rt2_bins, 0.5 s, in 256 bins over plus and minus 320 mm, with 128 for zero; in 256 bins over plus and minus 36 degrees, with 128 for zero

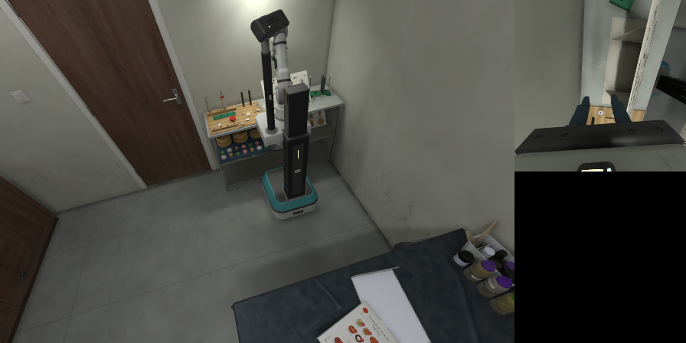R 590 -120 1108, 0 -1 -100, -98 -19 0, 38. Base. Camera -1321 483 2014, 66 -10 -74, -26 -96 -11

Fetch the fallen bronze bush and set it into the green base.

0 88 103 129 130 128 165 175 128 128 128
